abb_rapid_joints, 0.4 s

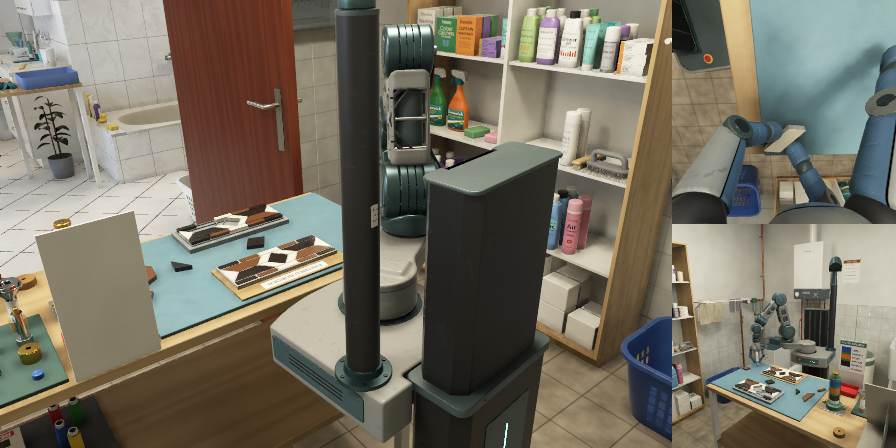R joints 67 -26 6 140 0 35 12, 315 -320 878, -1 0 -100, 60 -80 0, 14, tips 0 -16 157, 124 0 138, 0 17 158, -124 0 138. Torso joints 586. Base. Camera -563 653 1510, 68 -60 -42, -67 -74 -3
MoveAbsJ [66.9,-25.8,5.8,139.8,0.4,34.6,11.6], vmax, fine, tool0;
g_MoveTo 14.1;
Set_thumb [0.0,-15.9,157.5];
Set_index [123.7,0.0,138.3];
Set_middle [0.0,17.2,157.6];
Set_ring [-124.1,0.0,138.0];
Set_torso [586.1];
Set_base [0.0,0.0,0.0];

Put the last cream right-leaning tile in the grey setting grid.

g_MoveTo 0.0;
Set_thumb [0.0,-14.3,157.2];
Set_index [120.3,0.0,141.0];
Set_middle [0.0,13.9,156.4];
Set_ring [-122.0,0.0,140.2];
